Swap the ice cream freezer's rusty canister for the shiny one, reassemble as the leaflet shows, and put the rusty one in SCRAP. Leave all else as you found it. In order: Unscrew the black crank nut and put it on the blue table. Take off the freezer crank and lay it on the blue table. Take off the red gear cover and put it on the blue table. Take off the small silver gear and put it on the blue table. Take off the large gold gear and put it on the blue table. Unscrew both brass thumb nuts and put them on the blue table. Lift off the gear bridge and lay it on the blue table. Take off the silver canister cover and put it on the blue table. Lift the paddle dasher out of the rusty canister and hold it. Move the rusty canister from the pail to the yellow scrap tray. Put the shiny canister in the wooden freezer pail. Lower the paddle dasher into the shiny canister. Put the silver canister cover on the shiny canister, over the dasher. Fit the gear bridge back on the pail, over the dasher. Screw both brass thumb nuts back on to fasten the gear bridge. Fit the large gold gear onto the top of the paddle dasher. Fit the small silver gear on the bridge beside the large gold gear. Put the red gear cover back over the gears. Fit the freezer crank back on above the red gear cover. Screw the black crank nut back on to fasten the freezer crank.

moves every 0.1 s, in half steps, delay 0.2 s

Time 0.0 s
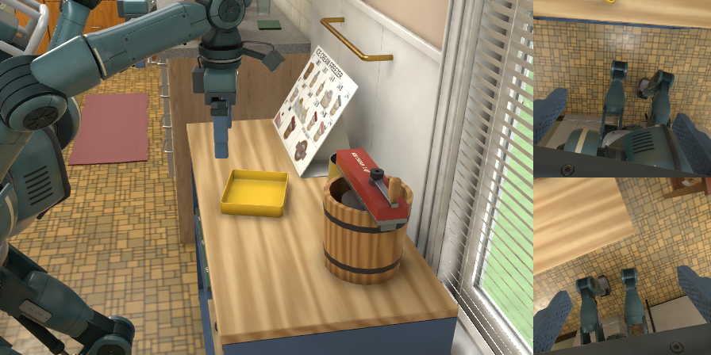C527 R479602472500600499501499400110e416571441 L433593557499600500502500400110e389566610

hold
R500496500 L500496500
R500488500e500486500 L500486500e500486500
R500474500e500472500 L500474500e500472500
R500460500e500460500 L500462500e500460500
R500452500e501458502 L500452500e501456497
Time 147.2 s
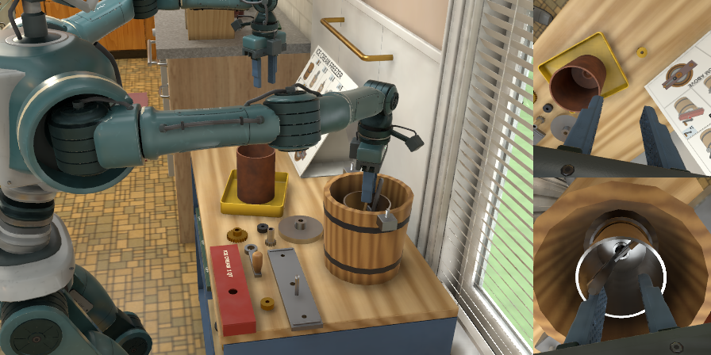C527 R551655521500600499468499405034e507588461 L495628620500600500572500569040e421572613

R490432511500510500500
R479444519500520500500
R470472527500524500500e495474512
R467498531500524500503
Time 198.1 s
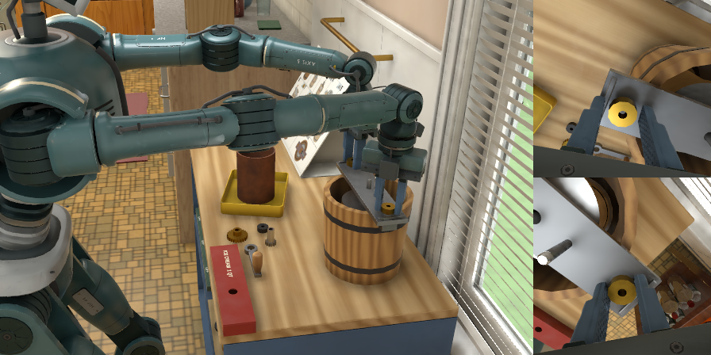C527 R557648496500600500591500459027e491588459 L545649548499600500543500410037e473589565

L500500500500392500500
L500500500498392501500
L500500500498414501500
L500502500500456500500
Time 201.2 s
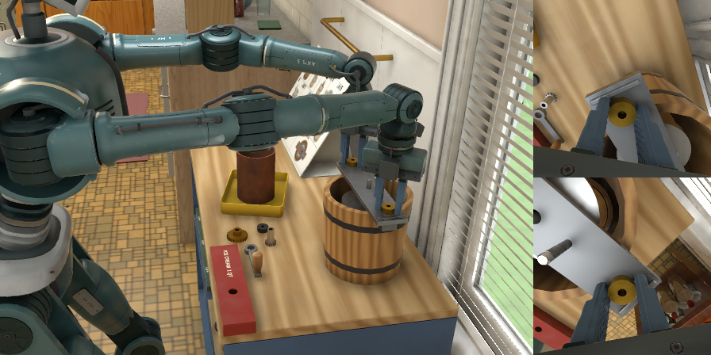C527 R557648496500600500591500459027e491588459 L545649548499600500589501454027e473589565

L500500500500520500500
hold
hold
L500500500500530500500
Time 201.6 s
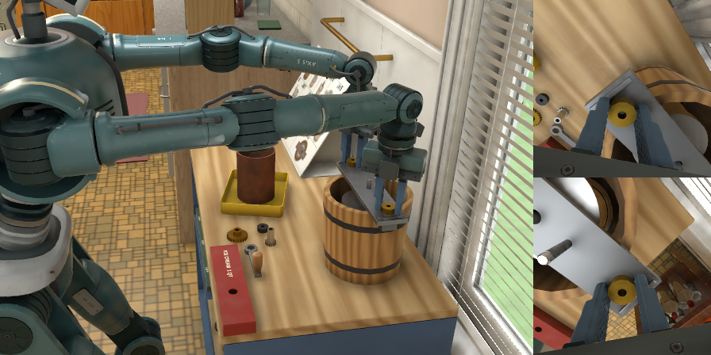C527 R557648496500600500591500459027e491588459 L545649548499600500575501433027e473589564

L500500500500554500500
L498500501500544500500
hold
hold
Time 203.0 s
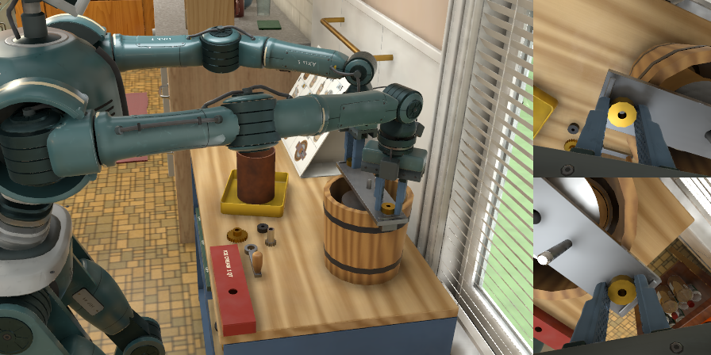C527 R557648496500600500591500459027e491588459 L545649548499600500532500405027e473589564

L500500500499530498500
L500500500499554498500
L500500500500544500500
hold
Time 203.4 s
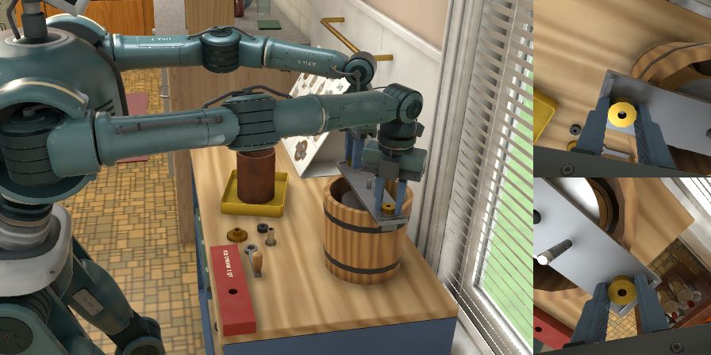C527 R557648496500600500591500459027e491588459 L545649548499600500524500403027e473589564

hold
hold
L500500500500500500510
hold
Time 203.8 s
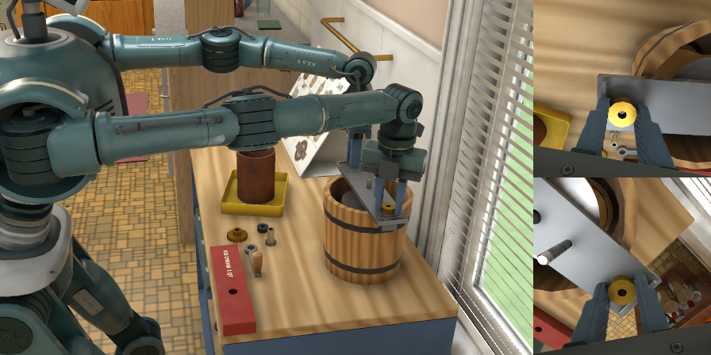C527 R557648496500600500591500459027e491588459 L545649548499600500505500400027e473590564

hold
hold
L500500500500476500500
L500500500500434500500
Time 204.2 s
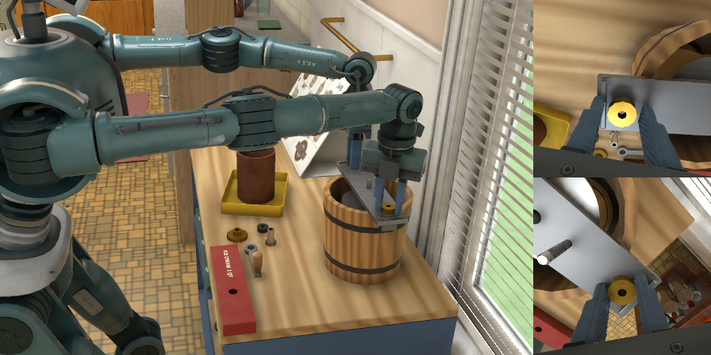C527 R557648496500600500591500459027e491588459 L545649548499600500504500400037e473590564

Re498500501 L500500500500404500500e499490503
L500500500500392500500
L500500500500392500500
L500502500500392500500
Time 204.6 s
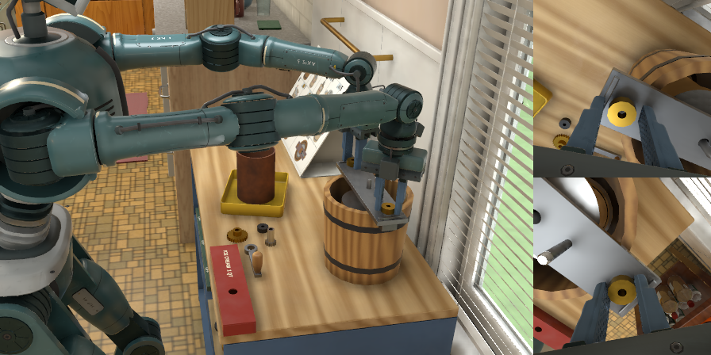C527 R557649496500600500591500459027e491588459 L545649548499600500552500415037e473589565

L500500500500392500500
L500500500498392501500
L499500498498416501500
L498500501500456500500
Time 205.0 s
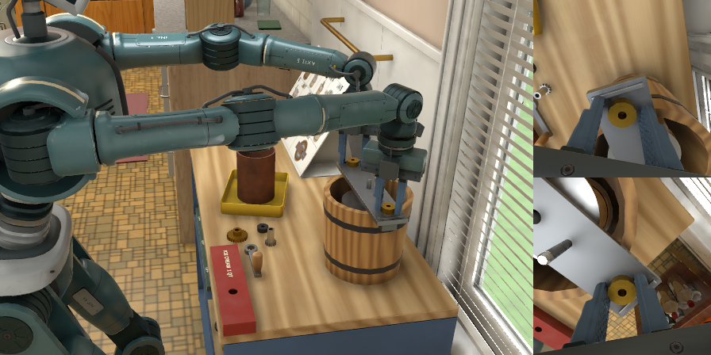C527 R557649496500600500591500459027e491588459 L545649548499600500597501476037e473588565

hold
L501500502
L502500499500500500484
hold
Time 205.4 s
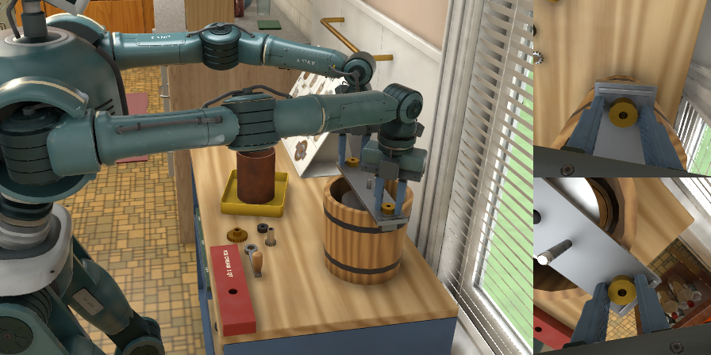C527 R557649496500600500591500459027e491588459 L545649548499600500600501505037e473588565

L500500500
hold
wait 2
L498500501500530500500
L498500501500554500500
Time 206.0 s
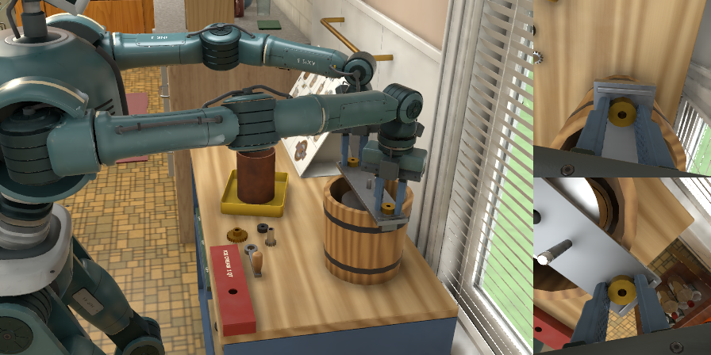C527 R557649496500600500591500459027e491588459 L545649548499600500600501505027e473588565

L499500498500544500500
hold
hold
hold
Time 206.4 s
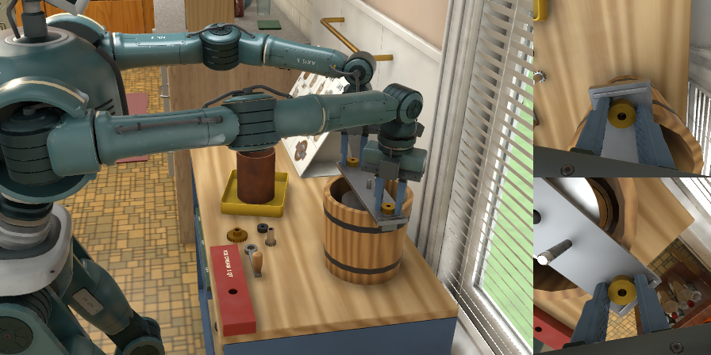C527 R557649496500600500591500459027e491588459 L545649548500600500598500481027e473588565

R500500500500500500513 L499500498500502500513
hold
hold
hold
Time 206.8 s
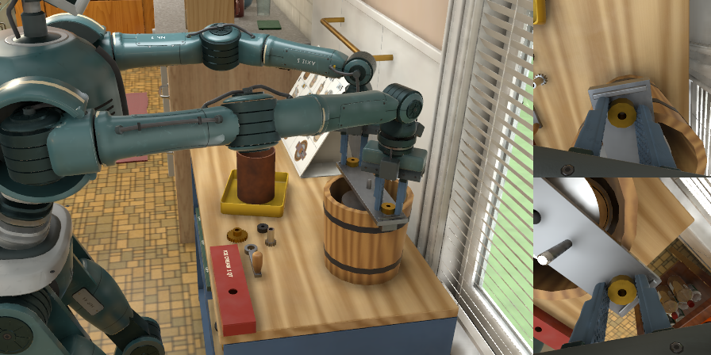C527 R557648496500600500591500459033e491588459 L545649548500600500598500479033e473588565

R496488500500498500500 L498486504500500500508
R492466502500492500500e501468486 L494460510
R482450506500486500500 L484444528500500500518e487456540
R469454511500478500500 L468446552e476452573
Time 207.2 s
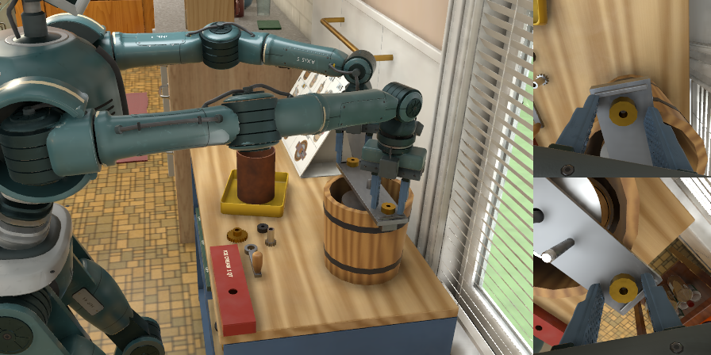C527 R556647496500600500592500460040e492588458 L545647549500600500598501479048e473588565

R457460514500472500500 L458456574500500500526
R447462517500468500500 L452462580
R440460520501468502500 L450464581500500500525
R436460522501466502500 L450464581
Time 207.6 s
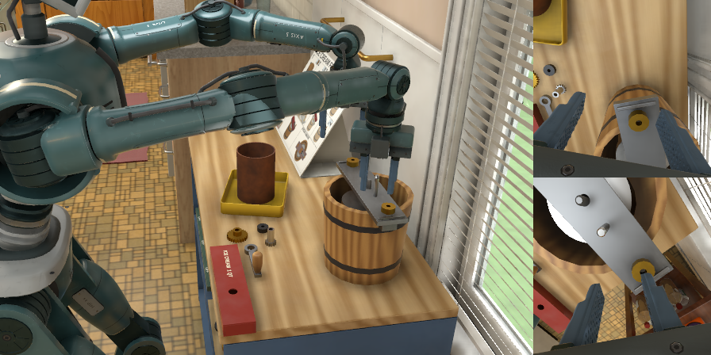C527 R549638498500600499597499476040e492578452 L538637560500600500598500479079e468579579

R440462520501468502497 L454468576499500503518
R446466518500472500500 L462474565
R462476513498480501500 L474482543
R482490506 L488492519
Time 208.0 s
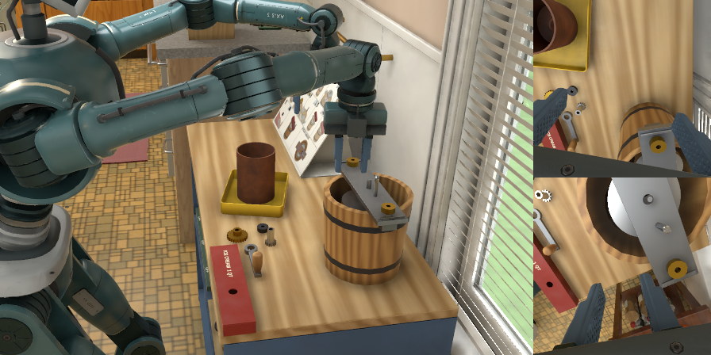C527 R536629503500600500600500499037e491569444 L528630577499600500598500479110e458574596

L498500504
hold
R500500500
hold
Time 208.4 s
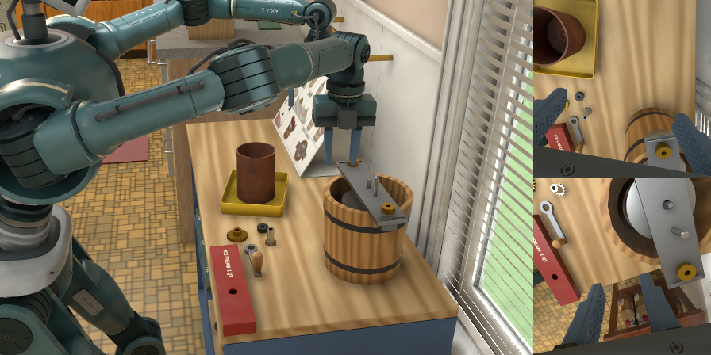C527 R533627504500600499600500506037e490566443 L526628580499600500598501479110e455573600

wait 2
B500500501
B500500510
B500500526
B500500544
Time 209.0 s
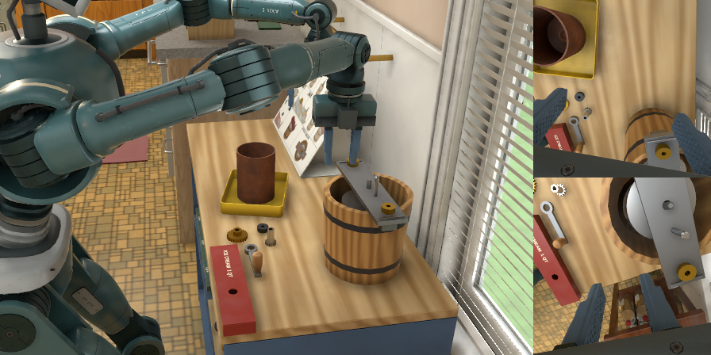C527 R533627504500600499600500506037e490566443 L526628581499600500598501479110e455573600

B500500557
B500500565
B500500565
B500500558
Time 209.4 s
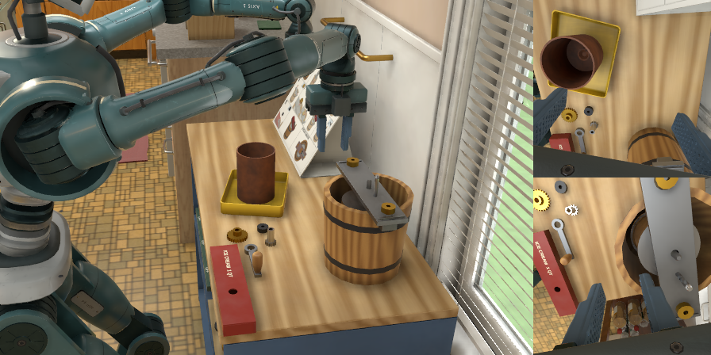C527 R530627523500600499598500519037e495566455 L513628598499600500600501492110e442573606

B500500546
B500500529
hold
hold
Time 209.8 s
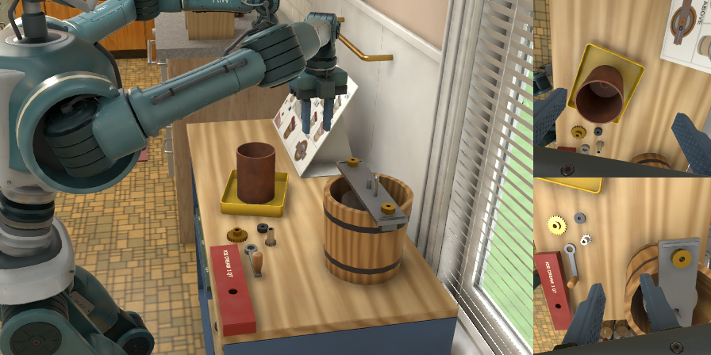C527 R524627544500600499594500535037e500566472 L495628616499600499600501508110e422573613

hold
hold
hold
R484522500500486500500 L500500500
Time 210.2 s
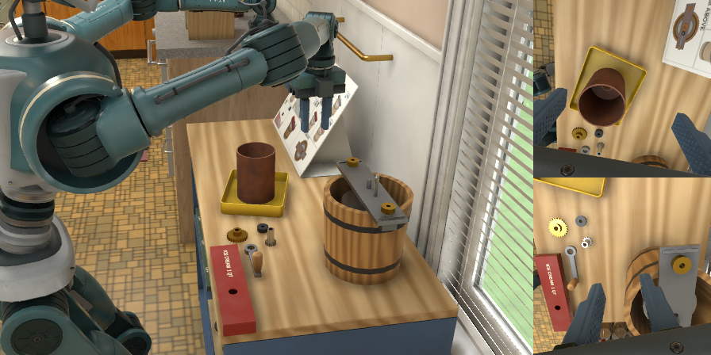C527 R524627545500600499594500535037e500566474 L494628616499600500600501509110e420573613

R467544499500472500500
R455558499500466500500
R453558500500464500500
R453562500500462500500
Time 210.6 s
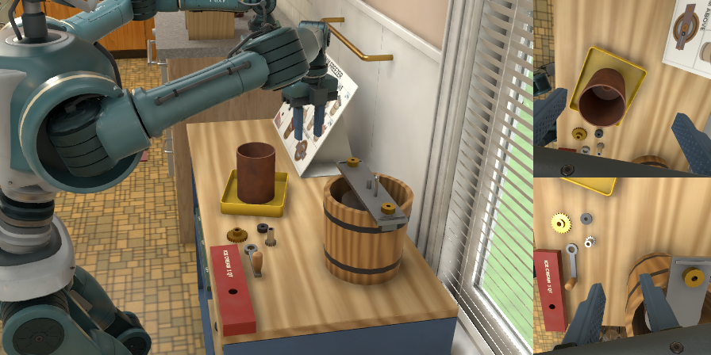C527 R519633545500600499588500547037e501568474 L494628616499600500600501509110e420573613

R455562499500462500500
R455560499501462502500
R453560500501462502500
R453560500500462500500
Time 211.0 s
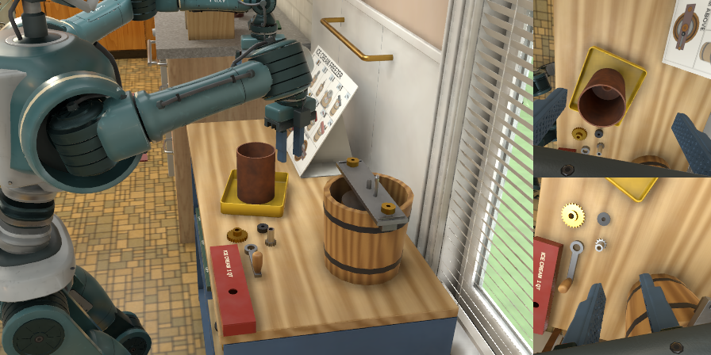C527 R509646545501600499572500569037e503572473 L494628616499600500600501509110e420573613

R453560500500462500500
R453560500500464500500
R453560500500464500500
R453560500500462500500
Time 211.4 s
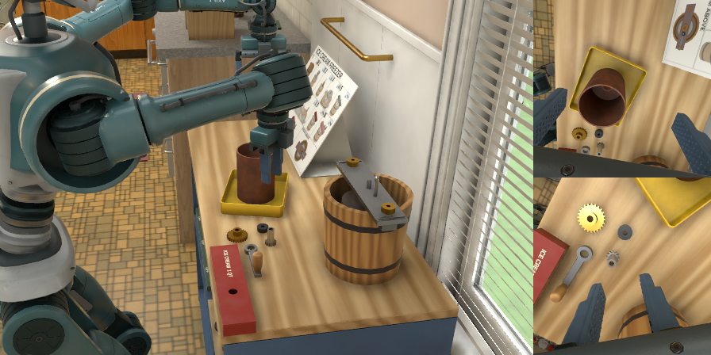C527 R500659545500600499550501586037e503578475 L494628616499600500600501509110e420573613

R453560500501462502500
R455560499501462502500
R455560499500464500500
R458556499500466500500
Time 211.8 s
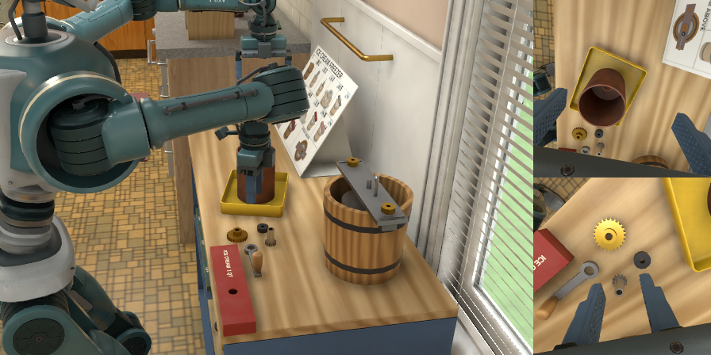C527 R490672545500600499525501597037e503584478 L494628616499600500600501509110e420573613

R462548502500470500500
R477528500500482500500
hold
R500500500
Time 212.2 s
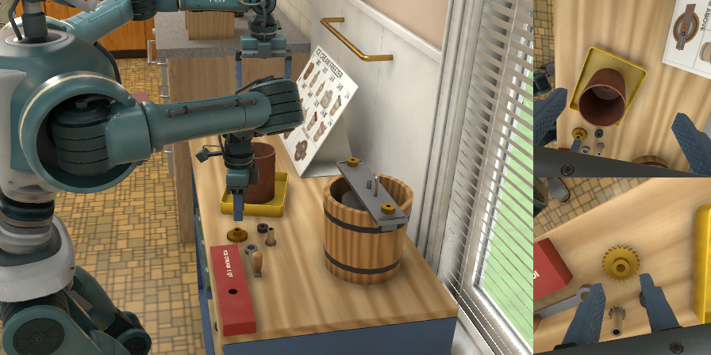C527 R482683546500600499501501600037e501591483 L494628616499600500600501509110e420573613

hold
R500504500
R502526499
R502548499
R500554500
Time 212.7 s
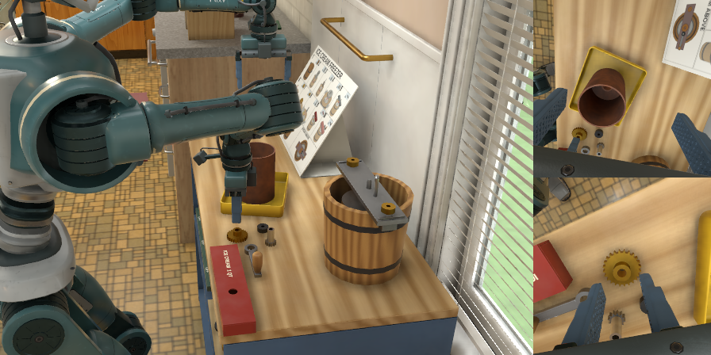C527 R481684545500600499501501600037e501592484 L494628616499600500600501509110e420573613

R500544500
R500524500
hold
hold
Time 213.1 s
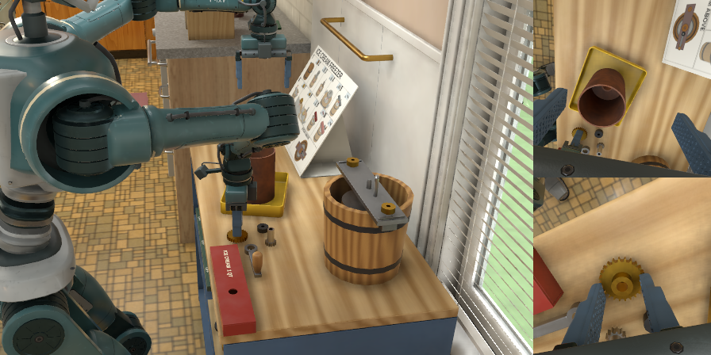C527 R481693545500600499501501600037e500599485 L494628616499600500600501509110e420573613

R500500500500500500463
hold
hold
hold
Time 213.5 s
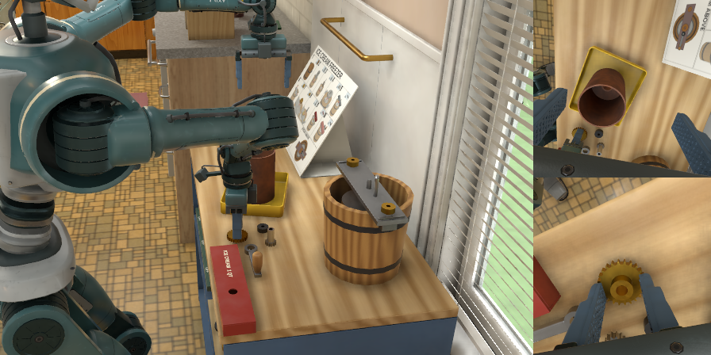C527 R482694545500600499501501600032e499599485 L494628616499600500600501509110e420573613

hold
hold
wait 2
R505470497502494499500e506470494
R511442496502486499500
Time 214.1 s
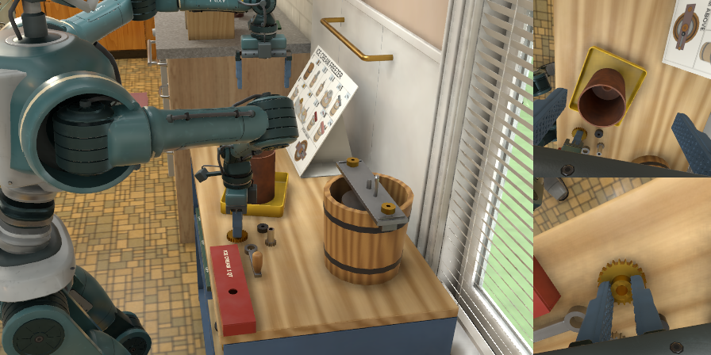C527 R482694545500600499501501600020e499599485 L494628616499600500600501509110e420573613

R527432491500478500500
R539440484498474501500
R546446480501470502500
R543448482501468502500
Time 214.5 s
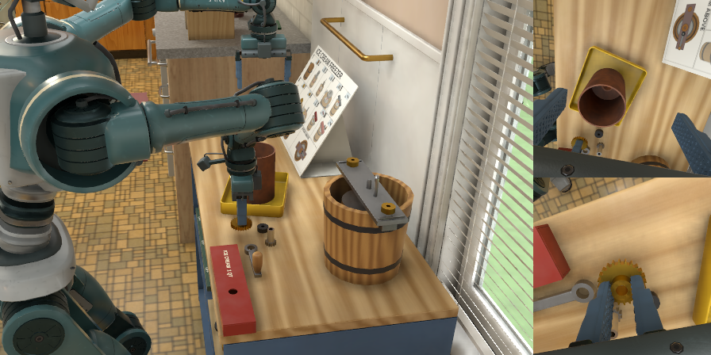C527 R485684544501600499489501599020e501592482 L494628616499600500600501509110e420573613

R543448482500464500500
R545446482499462498500
R549444480500460500500
R551442479500460500500
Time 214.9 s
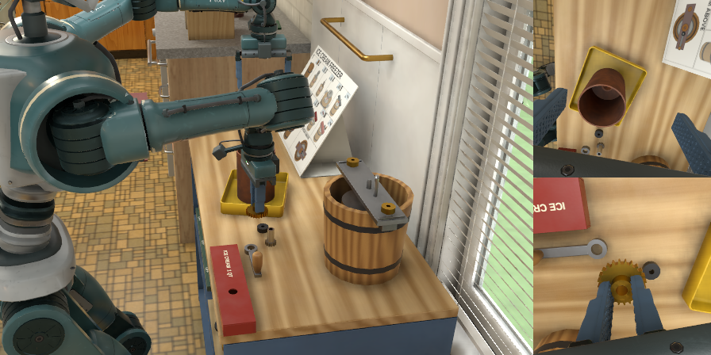C527 R494673539500600499465501594020e505586474 L494628616499600499600501509110e420573613

R551442479500460500500
R551440479500462500500
R551442479500462500500
R551442479500460500500
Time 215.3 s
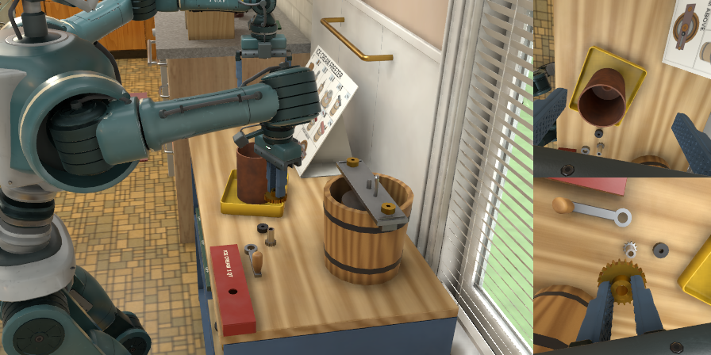C527 R505660535500600499440500580020e506580466 L494628616499600499600501509110e420573613

R552446478500460500500
R552448478500460500500
R551454479499460498500
R547462481499460498500
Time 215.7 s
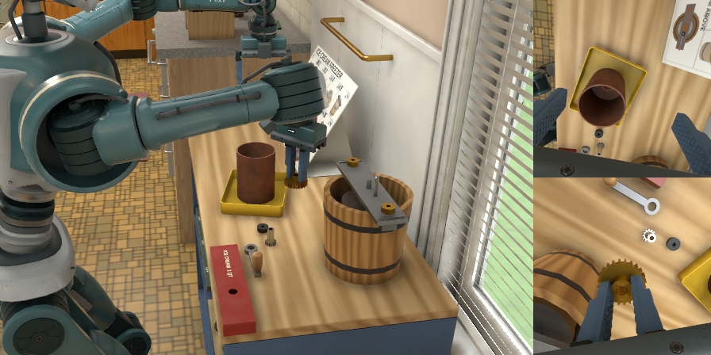C527 R515649530500600499420500560020e507576459 L494628616499600499600501509110e420573613

R549466480500460500500
R549468480502460499500
R549470480502462499500
R550472478500460500500
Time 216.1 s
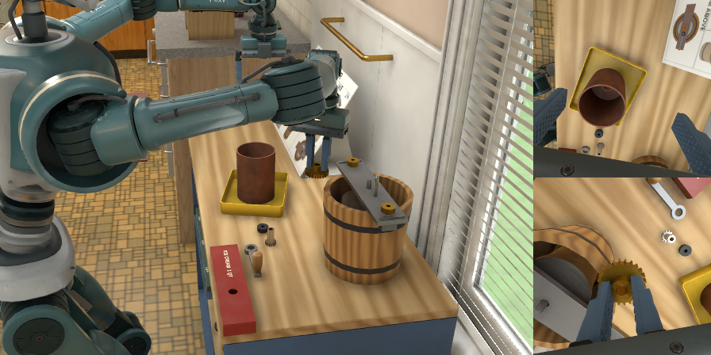C527 R526641526500600499406500534020e507575455 L494628616499600500600501509110e420573613

R547472481500460500500
R544476481499460498500
R541478483499464498500
R537482485500466500500
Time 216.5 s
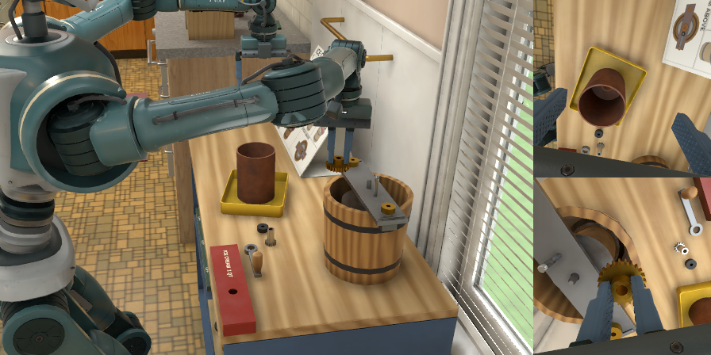C527 R536635522500600500400500506020e507575453 L494628616499600500600501509110e420573613

R534496487500472500500
R531510486500480500500
R520510491
hold
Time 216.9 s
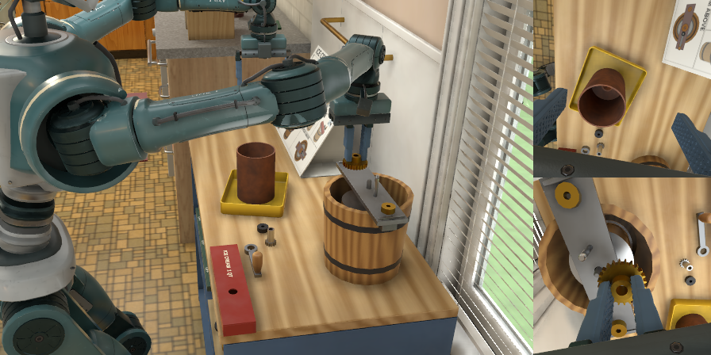C527 R543633518500600499401500483020e507575453 L494628616499600500600501509110e420573613

R500500500
hold
R504502502
R520508514
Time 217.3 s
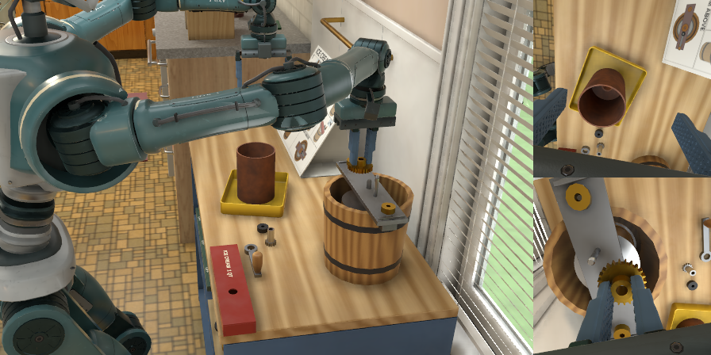C527 R545634517500600499402500481020e508576453 L494628616499600500600501509110e420573613

R535518524
R529528522
R516532511
R506528503
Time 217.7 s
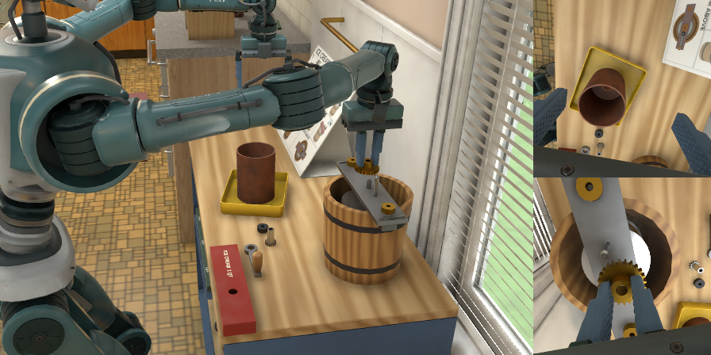C527 R550636520499600499402499481020e507578458 L494628616499600500600501509110e420573613

R502524499
R500522500
R500520500
R500520500
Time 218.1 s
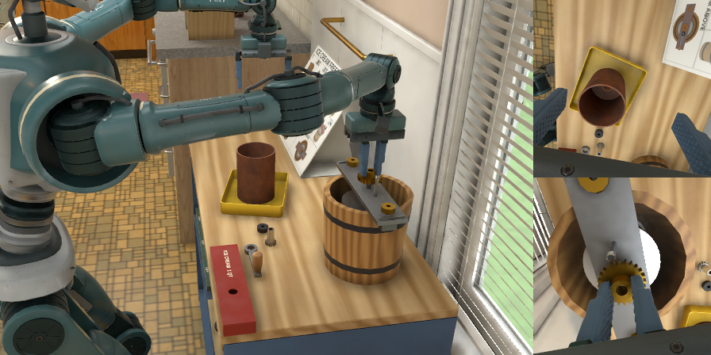C527 R551642521500600499402500481020e508582461 L494628616499600500600501509110e420573613

R498520501
R498514501
hold
R500502500500498500500
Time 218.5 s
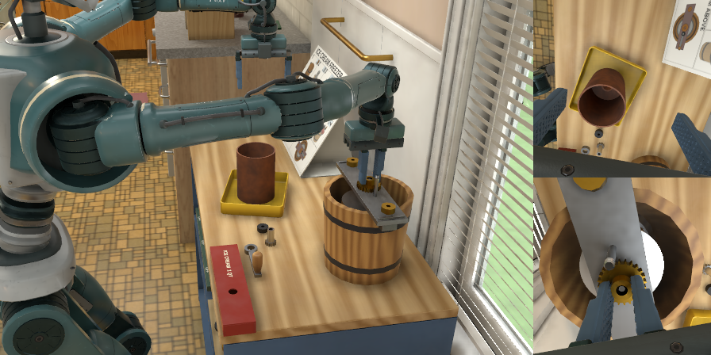C527 R551647521500600499402500481020e508584461 L494628616499600500600501509110e420573613

hold
hold
R500502500500500500518
hold
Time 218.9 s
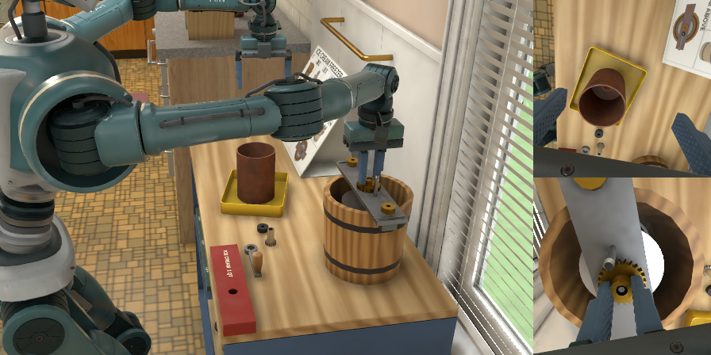C527 R551647521500600499402500480020e508584461 L494628616499600500600501509110e420573613

hold
hold
R498494501
R489470504e497478495
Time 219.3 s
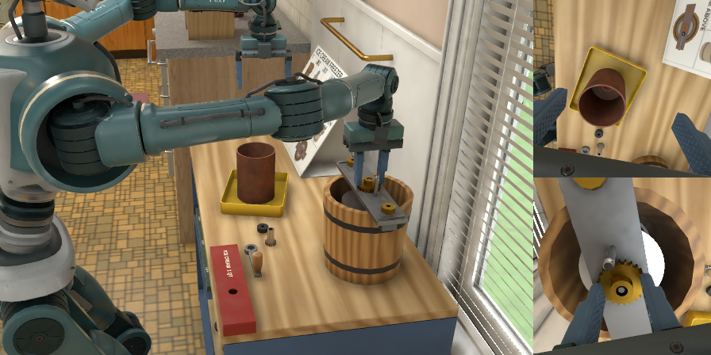C527 R551647521500600499402500480038e508584461 L494628616499600500600501509110e420573613

R473448509e497464490
R440458520500502500500e498468485
R409488531501502502497e499478487
R397516533
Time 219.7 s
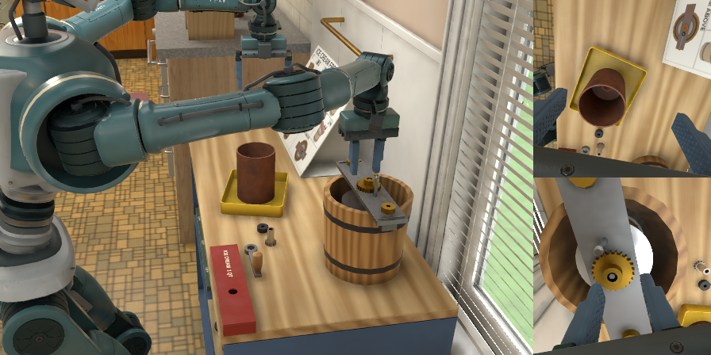C527 R547640523501600499402500480038e508580460 L494628616499600499600501509110e420573613

R397532533
R404550531498502501500
R411566530
R422582525501502502500
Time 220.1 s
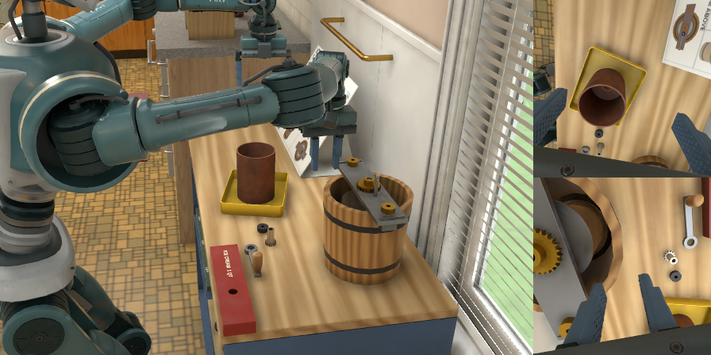C527 R526644530501600499402500481035e507577458 L494628616499600500600501509110e420573613

R435590520
R441596519501500502497
R444596519500500500500
R449586516
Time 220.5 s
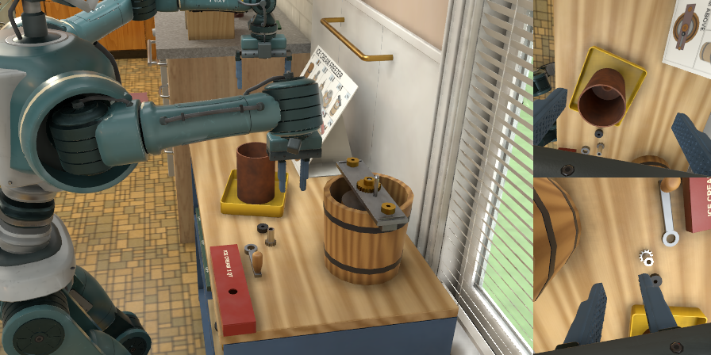C527 R511661535500600499402500482035e507584463 L494628616499600500600501509110e420573613

R459568513e492528530
R478538506e495514515
R492512502
hold
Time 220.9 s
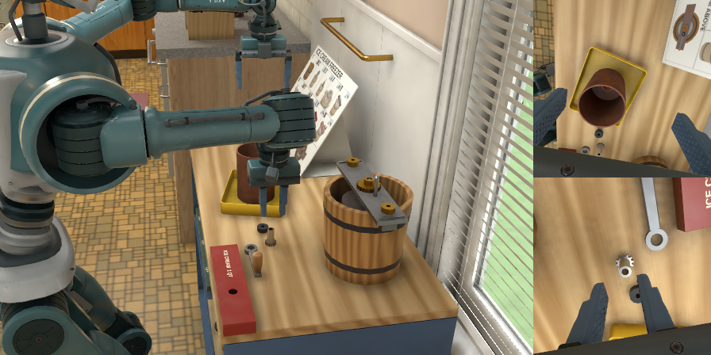C527 R501678538500600499402500482032e506592470 L494628616499600500600501509110e420573613

R500502500
R501504502
R500520500
R499540498
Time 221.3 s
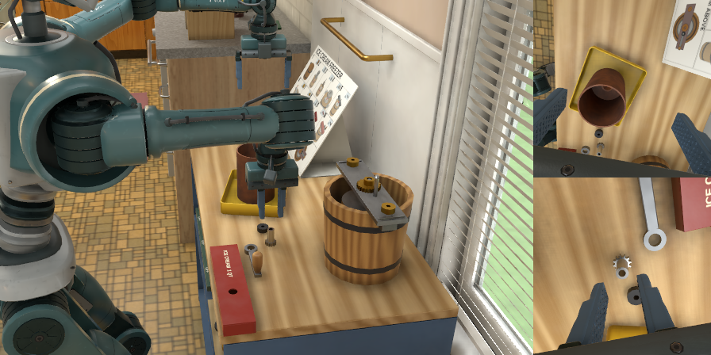C527 R501679539501600499402500482032e506593471 L494628616499600500600501509110e420573613

R500552500
R500554500
R500546500
R500532500
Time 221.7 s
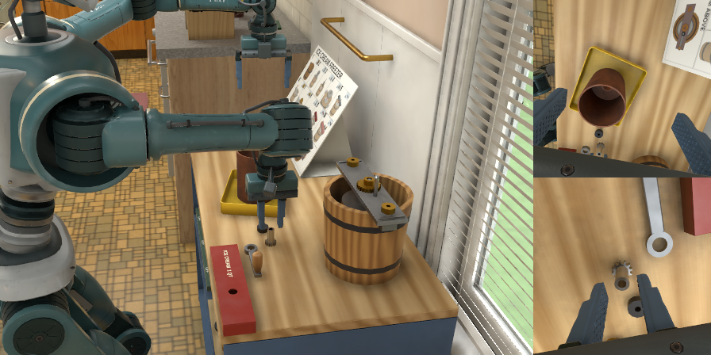C527 R501687539500600499402500482032e505597472 L494628616499600500600501509110e420573613

R500516500
hold
hold
R500500500501500502468
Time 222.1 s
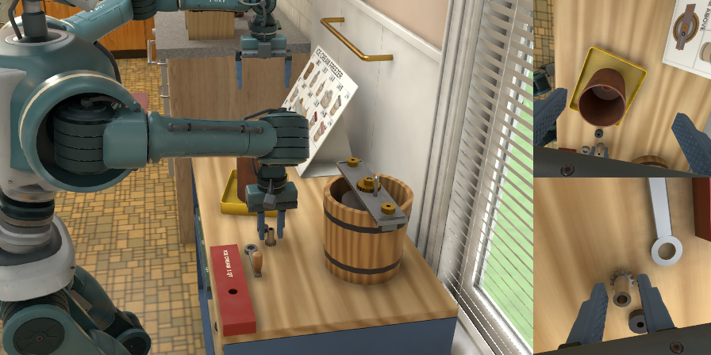C527 R501693539500600499402500482032e504602473 L494628616499600500600501509110e420573613

hold
hold
hold
hold
